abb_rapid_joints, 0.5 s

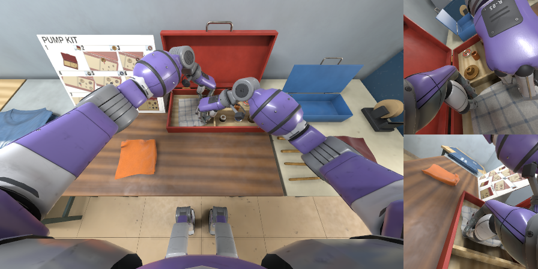R joints 56 28 -48 93 70 -64 -40, 459 -16 837, -1 10 -100, 20 97 9, 0, tips 14 47 123, 23 52 124, 5 59 125, -10 43 56. L joints 80 9 -60 51 73 -64 -49, 580 -15 838, 0 11 -99, -21 97 11, 0, tips 17 -34 124, 24 -49 125, 6 -49 124, -10 -43 56. Torso joints 465. Base. Head 0 63. Camera 133 0 1332, 45 0 -89, 0 -100 0
T_ROB_R: MoveAbsJ [55.6,28.2,-47.6,92.9,70.0,-63.6,-39.8], vmax, fine, tool0;
T_ROB_R: g_MoveTo 0.0;
T_ROB_R: Set_thumb [13.9,47.4,122.9];
T_ROB_R: Set_index [23.3,51.9,124.0];
T_ROB_R: Set_middle [5.4,59.4,124.6];
T_ROB_R: Set_ring [-10.0,43.0,55.6];
T_ROB_L: MoveAbsJ [79.6,8.6,-59.9,51.2,72.6,-64.2,-49.1], vmax, fine, tool0;
T_ROB_L: g_MoveTo 0.2;
T_ROB_L: Set_thumb [16.6,-33.6,123.9];
T_ROB_L: Set_index [23.7,-48.9,125.0];
T_ROB_L: Set_middle [6.0,-48.7,124.2];
T_ROB_L: Set_ring [-10.0,-42.8,55.6];
Set_torso [465.2];
Set_base [0.0,0.0,0.0];
Set_head [0.0,63.0];

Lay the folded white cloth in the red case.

T_ROB_R: g_MoveTo 21.4;
T_ROB_R: Set_thumb [15.1,27.5,124.6];
T_ROB_R: Set_index [24.1,64.7,125.9];
T_ROB_R: Set_middle [6.2,64.8,125.1];
T_ROB_R: Set_ring [-10.0,40.4,65.2];
T_ROB_L: g_MoveTo 21.2;
T_ROB_L: Set_thumb [14.5,-28.9,124.8];
T_ROB_L: Set_index [24.6,-64.8,125.4];
T_ROB_L: Set_middle [6.4,-64.9,125.2];
T_ROB_L: Set_ring [-9.9,-40.2,66.2];
Set_base [-0.1,0.1,0.0];
